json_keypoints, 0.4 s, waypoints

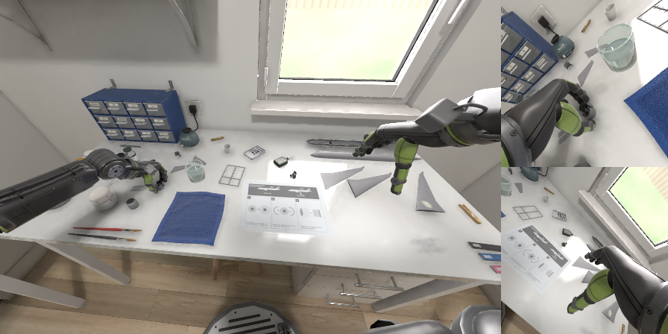R 328 -327 249, 0 0 -100, 100 0 0, 96, tips 15 -12 123, 21 106 124, 4 106 125, -13 107 122, -28 104 102. L 580 271 15, 0 1 -100, -97 26 0, 41, tips 15 -19 125, 24 -75 125, 7 -75 125, -10 -40 66, -21 -39 59. Base. Camera 103 -13 500, 73 -11 -68, -15 -99 0
{"right": {"points": [328.4, -326.7, 368.9, 270.1, -326.5, 249.1, 386.1, -326.5, 248.8], "thumb": [14.9, -12.0, 123.1], "index": [21.1, 105.7, 124.2], "middle": [3.9, 106.3, 125.3], "ring": [-12.5, 106.7, 121.6], "little": [-28.2, 104.4, 102.2]}, "left": {"points": [580.2, 270.3, 134.9, 550.7, 279.3, 15.0, 609.6, 263.5, 14.8], "thumb": [15.1, -18.6, 124.7], "index": [23.8, -74.6, 125.4], "middle": [6.7, -74.6, 125.3], "ring": [-10.0, -40.1, 66.4], "little": [-20.9, -39.5, 59.2]}, "base": [0.0, 0.0, 0.000]}

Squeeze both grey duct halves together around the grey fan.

{"right": {"points": [328.5, -326.6, 368.9, 270.3, -326.4, 249.0, 386.3, -326.4, 248.8]}, "left": {"points": [580.3, 270.3, 134.9, 557.7, 277.5, 15.0, 602.8, 265.4, 14.9], "thumb": [15.1, -26.0, 124.7], "index": [23.8, -66.6, 125.5], "middle": [6.4, -66.7, 125.4], "ring": [-10.0, -40.2, 66.6], "little": [-21.4, -39.5, 59.2]}, "base": [0.1, 0.2, 0.000]}
